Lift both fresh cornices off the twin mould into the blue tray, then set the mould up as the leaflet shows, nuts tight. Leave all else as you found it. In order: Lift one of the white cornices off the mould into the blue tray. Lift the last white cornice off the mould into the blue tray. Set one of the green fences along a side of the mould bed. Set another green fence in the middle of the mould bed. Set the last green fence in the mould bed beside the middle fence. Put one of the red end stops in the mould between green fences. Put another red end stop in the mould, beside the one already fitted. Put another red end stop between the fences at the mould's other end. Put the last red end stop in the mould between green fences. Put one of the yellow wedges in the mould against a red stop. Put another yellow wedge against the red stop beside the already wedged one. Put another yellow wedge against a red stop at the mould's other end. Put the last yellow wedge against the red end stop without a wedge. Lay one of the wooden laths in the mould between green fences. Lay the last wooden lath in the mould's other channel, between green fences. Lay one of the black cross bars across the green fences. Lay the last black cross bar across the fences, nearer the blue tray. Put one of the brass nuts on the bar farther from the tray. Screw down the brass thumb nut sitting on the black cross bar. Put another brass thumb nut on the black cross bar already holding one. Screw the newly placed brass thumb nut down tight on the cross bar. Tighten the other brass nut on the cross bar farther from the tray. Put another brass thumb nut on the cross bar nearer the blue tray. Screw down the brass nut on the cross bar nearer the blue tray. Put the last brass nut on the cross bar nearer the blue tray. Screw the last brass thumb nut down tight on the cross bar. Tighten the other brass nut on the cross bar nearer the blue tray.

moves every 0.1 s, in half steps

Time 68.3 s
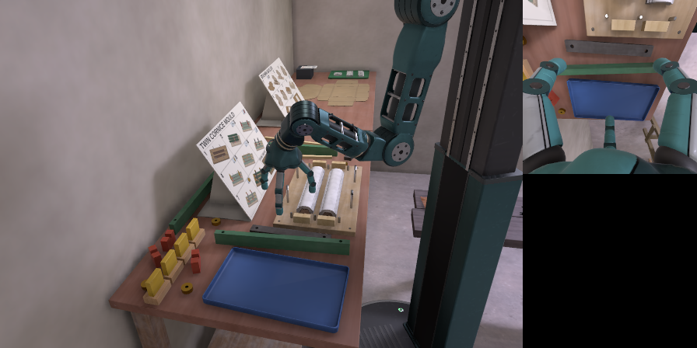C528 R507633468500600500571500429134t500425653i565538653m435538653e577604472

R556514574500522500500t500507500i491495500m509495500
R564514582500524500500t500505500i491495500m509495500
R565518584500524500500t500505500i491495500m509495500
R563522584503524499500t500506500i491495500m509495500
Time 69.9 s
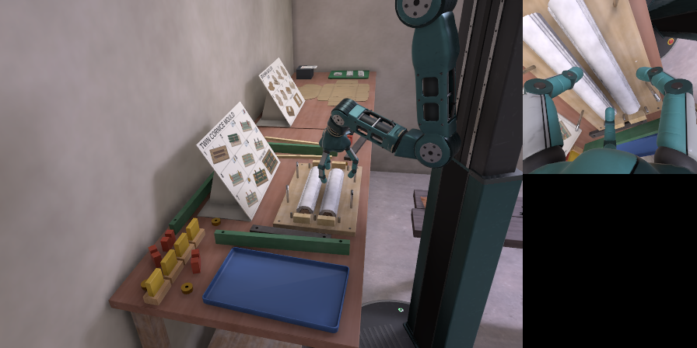C528 R549650523500600499524499403089t500447653i546526653m454526653e602603463

R498508499
hold
hold
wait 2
R498502499
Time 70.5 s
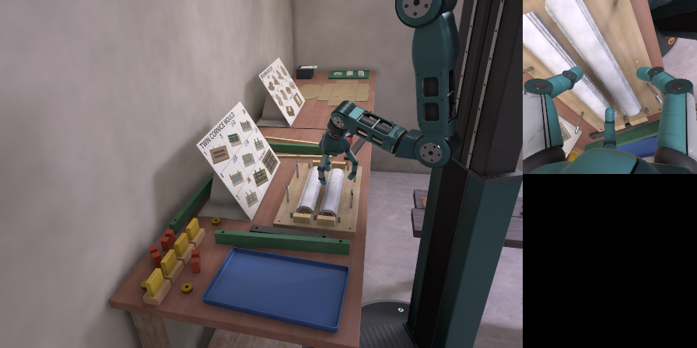C528 R549651523500600499524499403090t500447653i546527653m454527653e602603463

R496506500
R490510503
R488516504502498501500
R486520503
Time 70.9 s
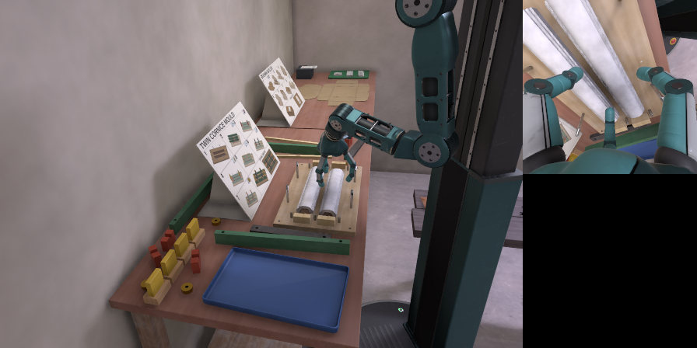C528 R547653524500600500524500403090t500447653i546527653m454527653e602603464

R487526501
R490528503
R496530500
R498530499500500500500
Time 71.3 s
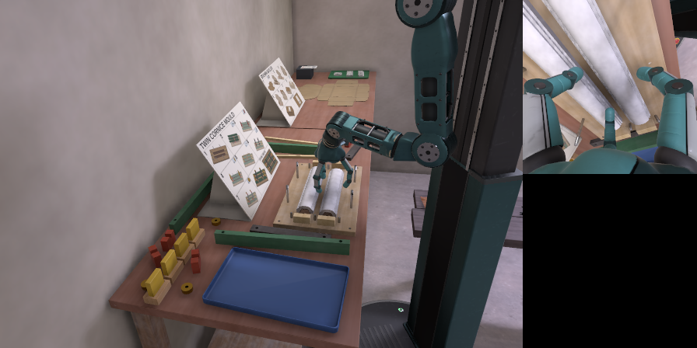C528 R545659524500600500524500403090t500447653i546527653m454527653e601603465

R500532500
R500530500
R500526500
R500518500
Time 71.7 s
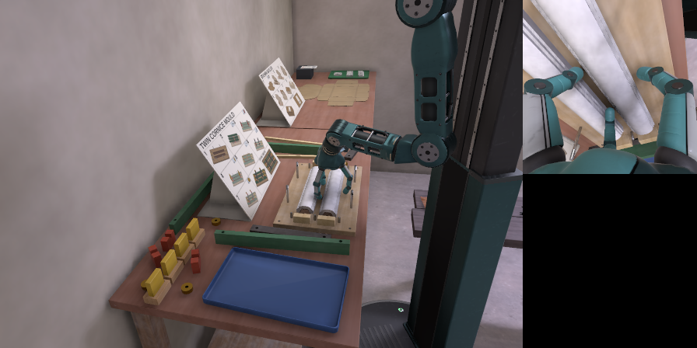C528 R545666524500600500525500403090t500447653i546527653m454527653e601603465

R500510500
R500504500
hold
hold
Rt500510499i485491499m514492499
